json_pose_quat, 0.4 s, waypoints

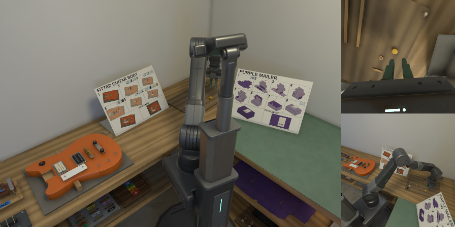R 510 -393 976, 0 1 -100, -71 -70 0, 19. Base. Camera -783 451 1869, 75 -31 -59, -40 -91 -4
{"arm": {"position": [0.510, -0.393, 0.976], "rotation": [0.003, -0.923, 0.386, 0.003], "gripper": 0.019}, "base": [0.000, 0.000, 0.000]}

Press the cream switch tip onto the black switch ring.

{"arm": {"position": [0.522, -0.513, 0.958], "rotation": [-0.001, -0.933, 0.360, 0.000]}}
